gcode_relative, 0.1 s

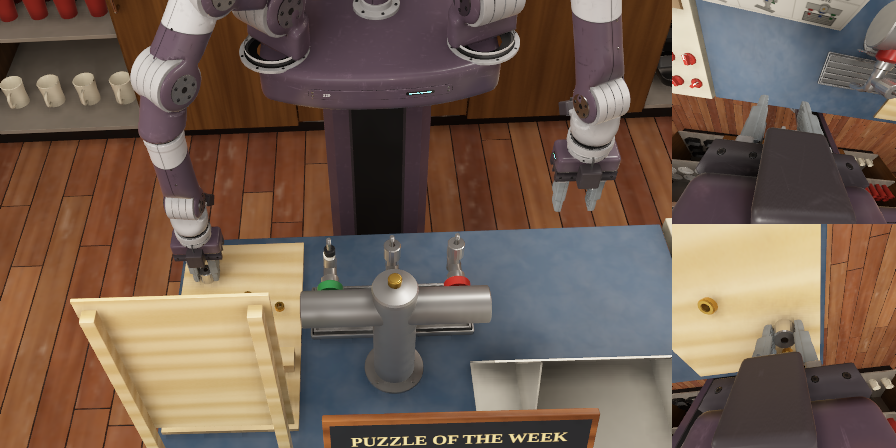R 257 -366 21, -1 1 -100, 0 -100 -1, 29. L 352 314 318, -1 0 -100, -1 -100 0, 44. Base. Camera 1235 -33 1326, -64 -4 -76, 0 100 -5

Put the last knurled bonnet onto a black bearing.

T1 G91 G1 X0.0 Y0.1 Z4.2 A0.0 B0.0 C0.0 S0.0
T2 G91 G1 X-0.6 Y0.3 Z0.1
